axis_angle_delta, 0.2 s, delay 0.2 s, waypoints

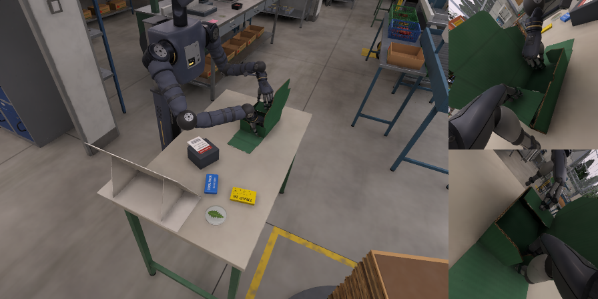R 536 18 819, 21 0 -98, 7 100 1, 0, tips 15 38 124, 21 51 125, 4 50 125, -12 48 121, -28 47 109. L 467 228 876, 9 -7 -99, -75 65 -11, 96, tips 15 10 124, 21 -105 125, 5 -107 125, -12 -106 121, -28 -102 103. Base. Camera 913 -1082 1721, -35 65 -68, 86 50 4

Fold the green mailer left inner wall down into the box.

right position: -0.1 -0.1 -0.8; rotation: -0.95 0.29 -0.06 0.7; gripper: 0.1; thumb: 0.0 -0.1 0.0; index: 0.0 0.1 0.0; middle: 0.0 0.1 0.0; ring: 0.0 0.1 0.0
left position: 0.8 0.2 -0.1; rotation: 0.12 0.13 -0.98 5.6; gripper: 8.7; thumb: 0.0 -0.8 0.1; index: 0.0 0.7 0.1; middle: -0.1 0.6 0.1; ring: 0.0 0.6 0.0; little: 0.0 0.5 0.2
base: 0.0 0.0 0.1
